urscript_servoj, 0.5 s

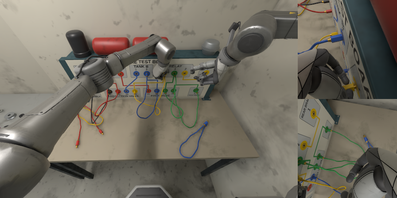R joints 104 84 -97 118 -81 58 -17, 555 -204 402, 44 71 -55, 0 -62 -79, 10, tips 17 32 122, 18 69 123, 7 47 80, -11 43 71. L joints 83 12 -59 48 -121 83 -21, 767 -112 255, 45 -55 -71, 6 -77 64, 3, tips 18 -38 122, 19 -66 124, 7 -49 68, -11 -47 60. Torso joints 826. Base. Head -1 47. Camera 137 -4 704, 68 -1 -74, -1 -100 0
servoj([1.8191, 1.4721, -1.6885, 2.0650, -1.4223, 1.0100, -0.3042]) # right
rq_move(231) # right
set_thumb([0.017, 0.032, 0.122]) # right
set_index([0.018, 0.069, 0.123]) # right
set_middle([0.007, 0.047, 0.080]) # right
set_ring([-0.011, 0.043, 0.071]) # right
servoj([1.4424, 0.2122, -1.0290, 0.8395, -2.1137, 1.4546, -0.3749]) # left
rq_move(247) # left
set_thumb([0.018, -0.038, 0.122]) # left
set_index([0.019, -0.066, 0.124]) # left
set_middle([0.007, -0.049, 0.068]) # left
set_ring([-0.011, -0.047, 0.060]) # left
set_torso([0.826])
set_base([0.000, 0.000, 0.0000])
set_head([-0.0112, 0.8212])

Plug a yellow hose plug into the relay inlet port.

rq_move(230) # right
set_thumb([0.016, 0.032, 0.122]) # right
set_middle([0.007, 0.047, 0.079]) # right
servoj([1.4425, 0.2127, -1.0291, 0.8410, -2.1136, 1.4551, -0.3741]) # left
rq_move(230) # left
set_thumb([0.017, -0.031, 0.122]) # left
set_index([0.018, -0.069, 0.124]) # left
set_middle([0.007, -0.047, 0.080]) # left
set_ring([-0.011, -0.043, 0.070]) # left
